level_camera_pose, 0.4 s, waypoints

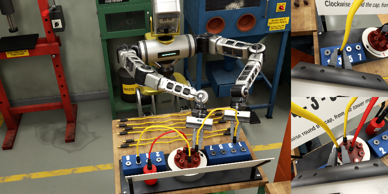R 158 1031 1067, -16 72 -67, -98 -3 20, 14. L 334 1057 1136, -16 73 -67, -97 2 26, 14. Base. Camera 1168, -3 58 81, 100 6 0
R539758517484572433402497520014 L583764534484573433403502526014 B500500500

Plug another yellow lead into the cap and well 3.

R538759512483571431403499523000 L582766530483571431403500524000
